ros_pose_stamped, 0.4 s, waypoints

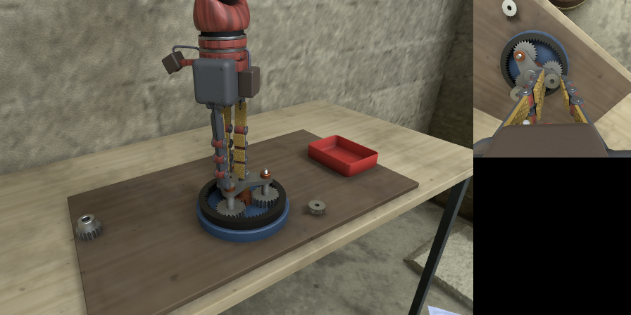R 568 -60 121, 1 0 -100, -12 99 0, 27. Base. Camera 349 308 367, 43 -78 -46, -88 -47 -3
pose: {position: {x: 0.5681, y: -0.0597, z: 0.1213}, orientation: {x: -0.061, y: 0.998, z: 0.002, w: 0.004}}
gripper: {position: 0.0272}
base: {forward: 0.0000, left: 0.0000, turn_left: 0.000}

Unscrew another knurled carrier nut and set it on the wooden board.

pose: {position: {x: 0.5683, y: -0.0604, z: 0.1214}, orientation: {x: -0.111, y: 0.994, z: 0.000, w: 0.005}}
gripper: {position: 0.0183}
base: {forward: 0.0006, left: 0.0003, turn_left: 0.000}
